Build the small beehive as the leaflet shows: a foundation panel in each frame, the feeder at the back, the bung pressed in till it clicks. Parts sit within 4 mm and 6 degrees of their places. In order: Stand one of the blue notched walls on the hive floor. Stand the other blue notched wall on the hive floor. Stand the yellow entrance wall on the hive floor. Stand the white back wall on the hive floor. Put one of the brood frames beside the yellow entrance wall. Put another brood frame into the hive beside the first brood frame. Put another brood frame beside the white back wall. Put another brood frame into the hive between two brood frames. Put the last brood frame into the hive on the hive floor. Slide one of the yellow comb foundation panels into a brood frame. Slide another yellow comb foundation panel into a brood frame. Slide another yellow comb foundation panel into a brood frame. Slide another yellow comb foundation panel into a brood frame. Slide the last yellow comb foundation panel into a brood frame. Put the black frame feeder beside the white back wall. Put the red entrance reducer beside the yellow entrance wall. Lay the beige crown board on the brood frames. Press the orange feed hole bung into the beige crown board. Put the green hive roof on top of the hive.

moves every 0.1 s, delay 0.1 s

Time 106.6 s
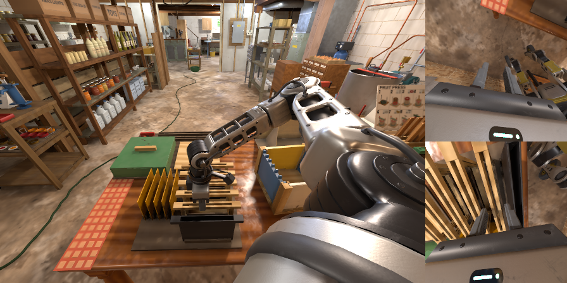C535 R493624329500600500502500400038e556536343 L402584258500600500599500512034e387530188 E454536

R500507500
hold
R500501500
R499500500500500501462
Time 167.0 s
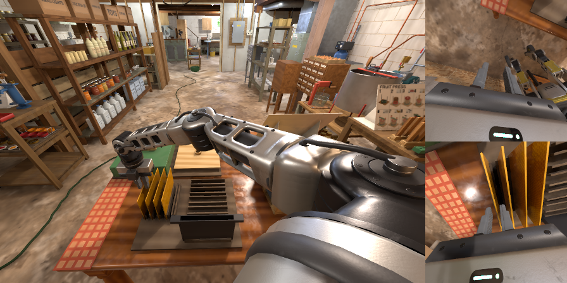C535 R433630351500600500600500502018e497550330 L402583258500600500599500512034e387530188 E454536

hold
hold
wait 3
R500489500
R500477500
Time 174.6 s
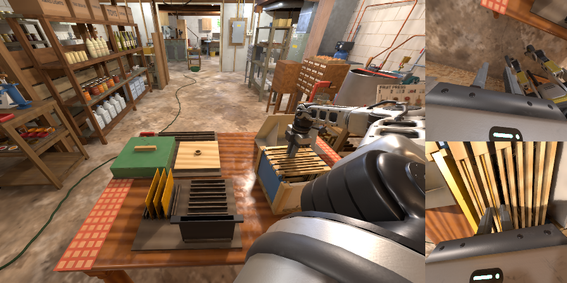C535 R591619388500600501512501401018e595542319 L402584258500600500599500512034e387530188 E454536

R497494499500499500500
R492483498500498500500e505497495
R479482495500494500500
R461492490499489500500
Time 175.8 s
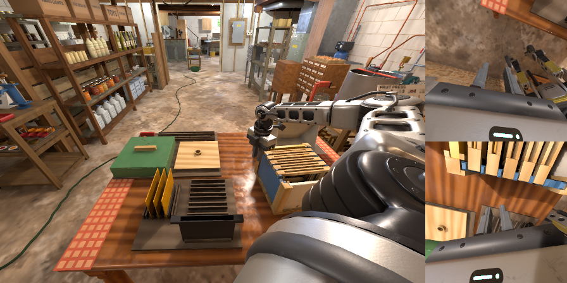C535 R546615377501600500553500415018e590538324 L402584258500600500599500512034e387530188 E454536

R447502487500485500500
R446502487500485500500
R447502487500485501500e466494520
R447502488500485501500e463493519
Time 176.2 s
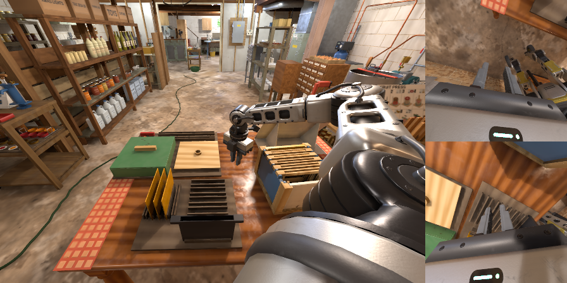C535 R523616371500600501571500429018e579536333 L402584258500600500599500512034e387530188 E454536

R447503488500485500500e458494519
R448503488500486500500
R447502487500486500500
R447502487500485500500
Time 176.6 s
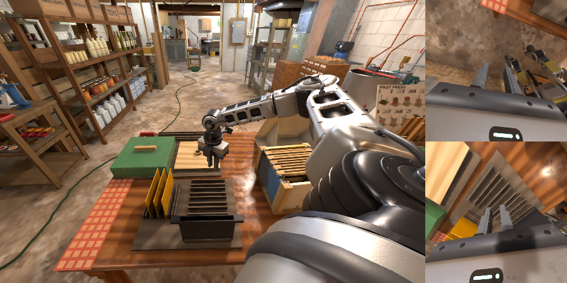C535 R499617365500600500585500447018e561534341 L402584258500600500599500512034e387530188 E454536

R447502487500485501500
R448503488500485501500
R447502488500485500500
R447502487500485500500e449503497
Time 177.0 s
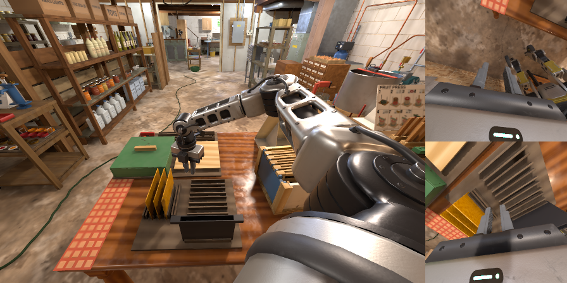C535 R476618360500600500595500468018e540535345 L402584258500600500599500512034e387530188 E454536

R447502488500485500500e449503493
R449503488500486500500
R454503489500487501500
R462501491500489501500
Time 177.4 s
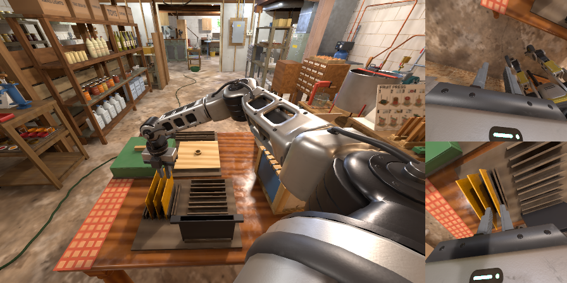C535 R453619354501600500599499490018e518537342 L402583258500600500599500512034e387530188 E454536

R474502493500493500500
R485505497501496500500
R493505499
R498503500
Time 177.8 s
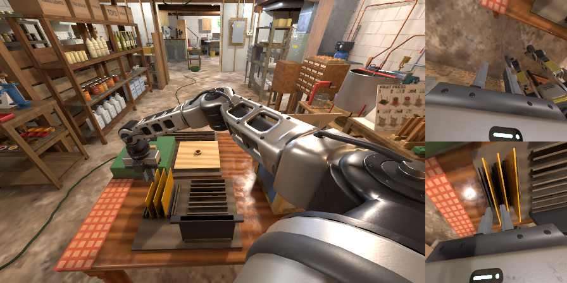C535 R440621351501600500600499502018e506540337 L402583258500600500599500512034e387530188 E454536

R500500500500500501500
hold
hold
hold
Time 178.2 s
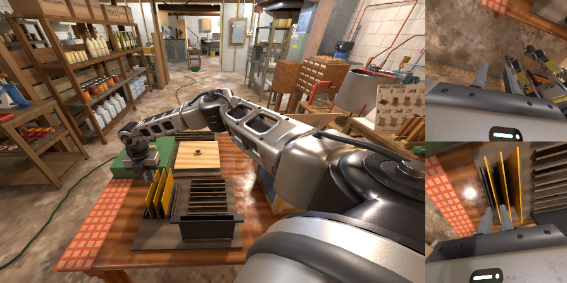C535 R440621351500600500600500502018e506541337 L402583258500600500599500512034e387530188 E454536

R499508500
R499516500
R500518500
R500516501
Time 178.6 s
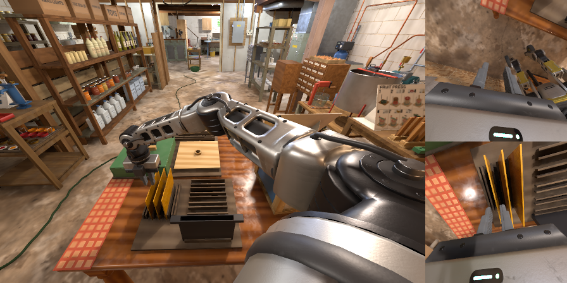C535 R440626351500600500600500502018e505543336 L402583258500600500599500512034e387530188 E454536

R500511500
R500507499
R500503500
hold
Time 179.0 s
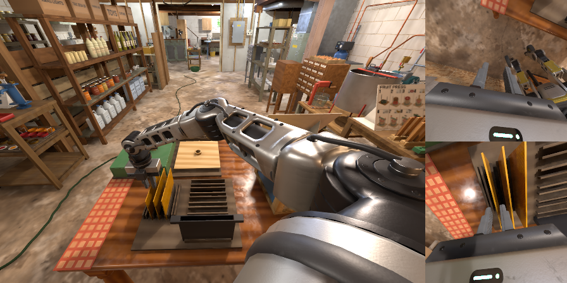C535 R440630351500600500600500502018e504546335 L402583258500600500599500512034e387530188 E454536

hold
R500500500500500500482
hold
hold
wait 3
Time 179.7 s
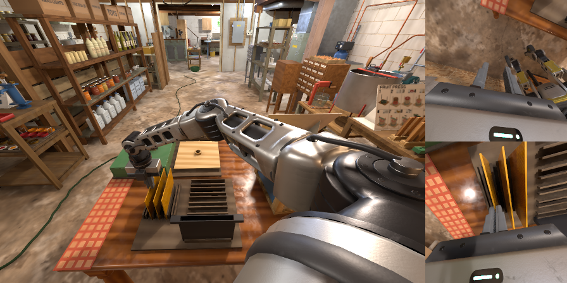C535 R440630351500600500600500502002e504546335 L402583258500600500599500512034e387530188 E454536

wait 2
R500489500
R500477500
R500468500
R500465500
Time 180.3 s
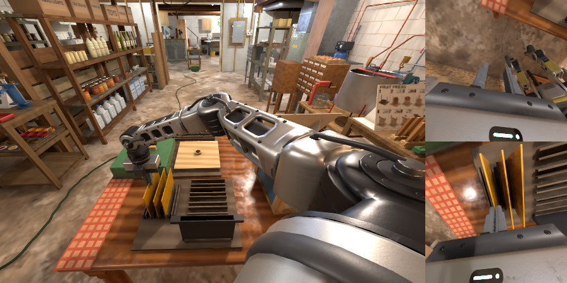C535 R440624351500600500600500502002e505543336 L402583258500600500599500512034e387530188 E454536

R500457500
R502450500
R509448502500503500500
R518452504500506499500e522472506
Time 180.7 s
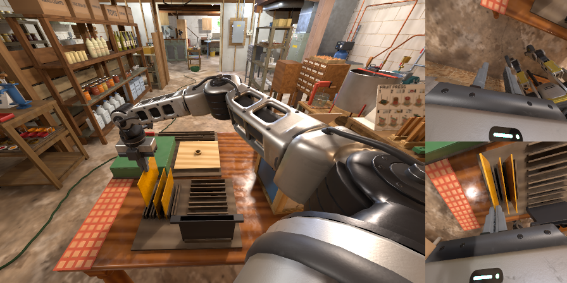C535 R440604351499600501600501502002e509533338 L402583258500600500599500512034e387530188 E454536

R530461506500508499500e532473507
R541470508500511500500
R548479509499514500500
R551484509500514499500
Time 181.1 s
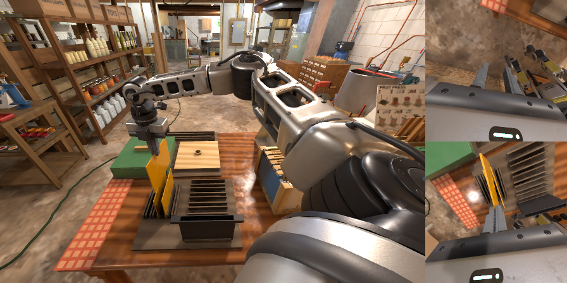C535 R455588354499600501599501487002e523522342 L402584258500600500599500512034e387530188 E454536

R552489510500514499500
R553492510500515499500
R554495510500515499500
R553496510500515499500
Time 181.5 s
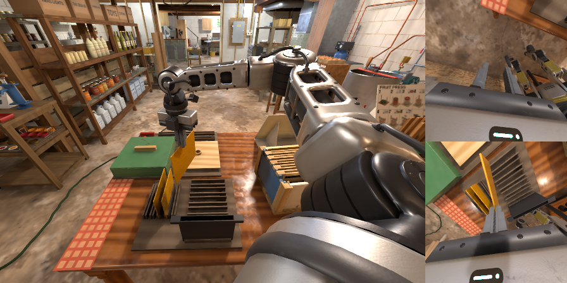C535 R478583358500600501594500466002e545521343 L402584258500600500599500512034e387530188 E454536

R553497510500515499500
R553499510501515499500
R554499510501515499500
R554499510500515499500
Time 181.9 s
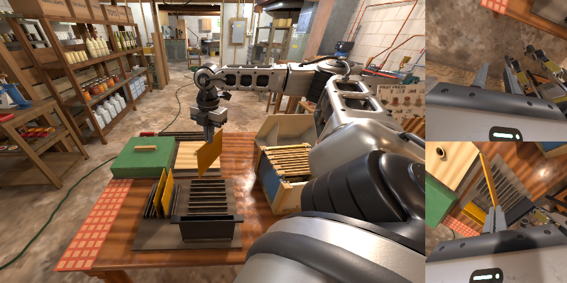C535 R502582363501600502584500445002e566525338 L402584258500600500599500512034e387530188 E454536

R553499510500515499500
R553499510500515499500
R553499510501515499500
R553499510501515499500
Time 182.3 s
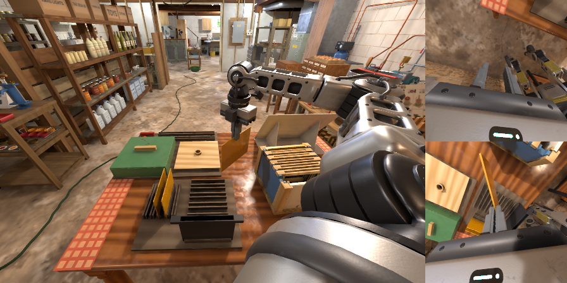C535 R525582367502600502569500427002e583533330 L402584258500600500599500512034e387530188 E454536

R553499510500514499500
R553499510500514499500e519517479
R553500510500515499500e515519481
R553502510500515499500
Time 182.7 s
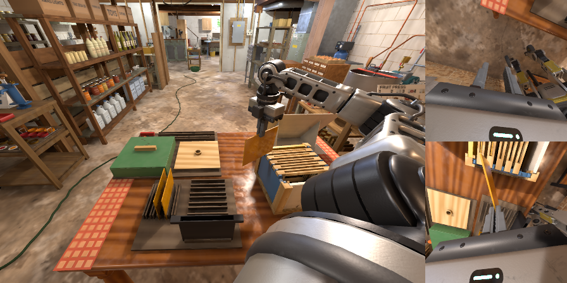C535 R549581372503600502551500414002e594540320 L402584258500600500599500512034e387530188 E454536

R553503510501515499500
R553504510501515499500
R552504510500514499500e508500489
R549505510500514499500e507492492
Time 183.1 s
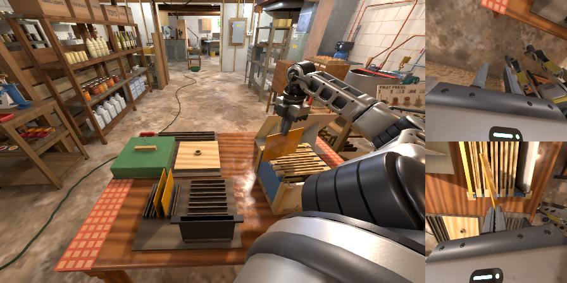C535 R572583376504600501530500404002e599547313 L402584258500600500599500512034e387530188 E454536

R542504508501512499500
R533503507501509499500
R520505505501506499500
R509506503
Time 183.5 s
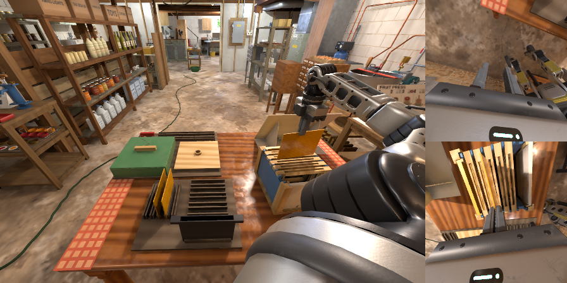C535 R589585379505600500513500401002e601544310 L402584258500600500599500512034e387530188 E454536

R503504501
R501501500
hold
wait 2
R500503499500501500500
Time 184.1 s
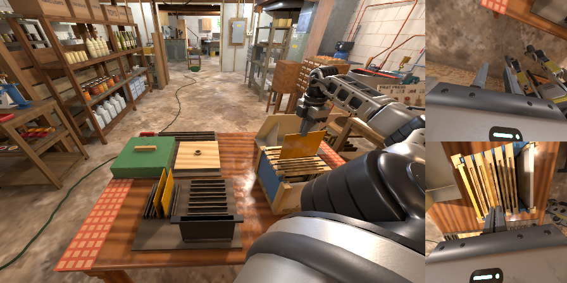C535 R591586380505600501513500401002e601544309 L402584258500600500599500512034e387530188 E454536

R500506498
R500507498500501500500
R499506499
R498505500
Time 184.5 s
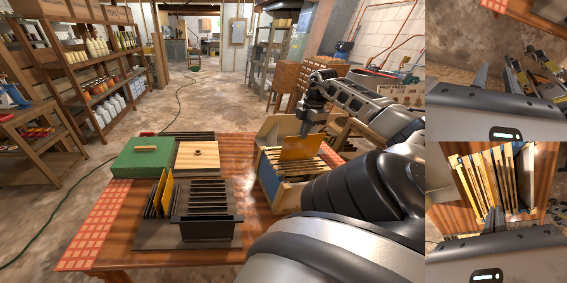C535 R591589379505600501511500401002e602545309 L402584258500600500599500512034e387530188 E454536

R497505500
R498505500
R500506500
R503512500499500503500
